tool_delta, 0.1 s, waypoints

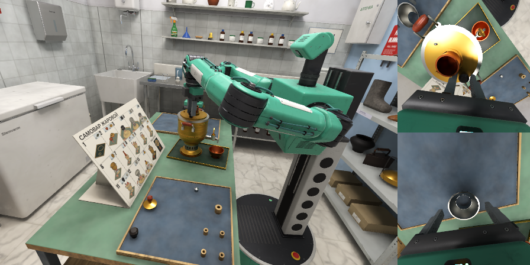R -4 452 1089, 0 100 0, 98 0 -21, 102. L -11 295 806, -1 100 1, 45 1 -89, 31. Base. Camera 541, 3 44 90, 100 -8 0

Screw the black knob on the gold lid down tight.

R500500500499500501500 L500500498500500489500 B500499500
